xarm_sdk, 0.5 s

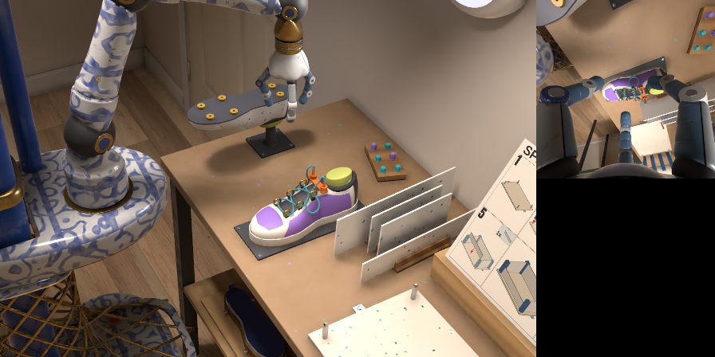R 480 -126 261, 1 0 -100, 67 -74 1, 70, tips 0 -43 145, 37 21 146, -37 22 146. Base. Camera -218 -1453 1313, 34 69 -65, 90 -43 2
arm.set_servo_cartesian([479.9, -125.7, 261.0, 179.4, -0.5, 42.4])
arm.set_gripper_position(418)
arm.move_thumb(0.0, -42.7, 145.3)
arm.move_index(37.4, 21.5, 145.5)
arm.move_middle(-37.3, 21.5, 145.5)
base.move(0.0, 0.0, 0.0)

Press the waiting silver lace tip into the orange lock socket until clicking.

arm.set_servo_cartesian([480.6, -123.9, 261.6, 179.6, -0.5, 43.2])
arm.set_gripper_position(419)
arm.move_thumb(0.0, -42.6, 144.8)
arm.move_index(37.1, 21.2, 145.1)
arm.move_middle(-37.0, 21.1, 144.9)
